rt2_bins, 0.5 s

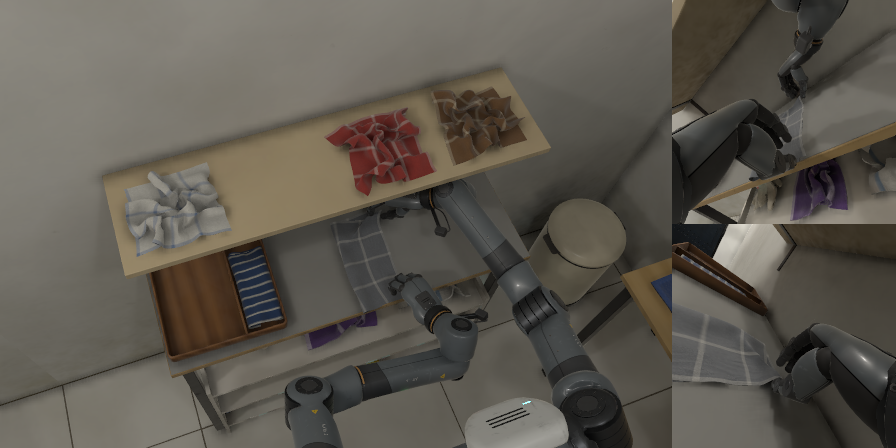R 755 -132 38, 23 35 -91, 50 76 42, 19, tips 17 29 123, 25 65 125, 6 65 124, -14 65 121. L 528 -118 38, 41 10 -91, -88 -20 -42, 19, tips 17 -29 123, 25 -65 124, 6 -64 124, -14 -65 121. Base. Camera 18 291 1501, 44 -19 -88, -34 -94 3

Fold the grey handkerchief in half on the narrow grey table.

0 79 115 148 128 129 90 174 128 122 127 128 134 128 128 133 127 127 134 128 117 155 148 129 129 71 170 128 134 128 129 122 128 128 122 128 128 123 128 128 128 128
